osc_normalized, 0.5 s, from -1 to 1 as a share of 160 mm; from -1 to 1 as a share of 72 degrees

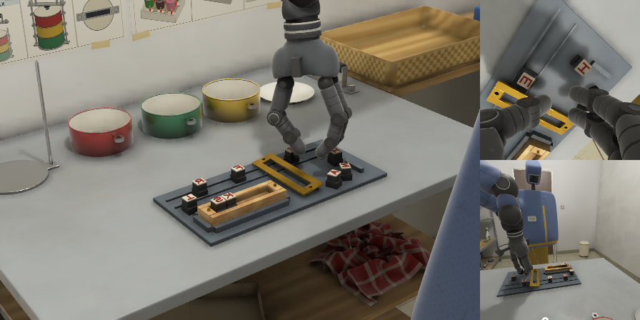R 540 -183 880, -19 10 -98, -93 -34 15, 21, tips 0 -22 176, 15 20 178, -15 21 178. Camera -166 804 1465, 59 -67 -45, -76 -65 -2

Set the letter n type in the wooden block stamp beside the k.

[-0.141, -0.015, 0.024, 0.035, 0.038, 0.004, 0.73, 0.000, 0.000, 0.000, 0.000, 0.000, 0.000, 0.000, 0.000, 0.000]
